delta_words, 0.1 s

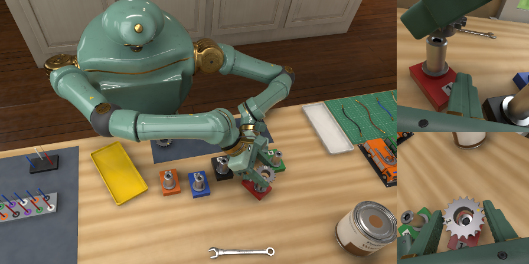R 209 699 411, 70 68 -23, -32 0 -95, 57. L 172 771 443, -11 36 -92, -99 0 12, 0. Camera 805, 3 79 62, 100 -4 0

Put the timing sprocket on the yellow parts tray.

R left 23 up 2 near 1 cw 3 close 10 L down 8 tipaway 2
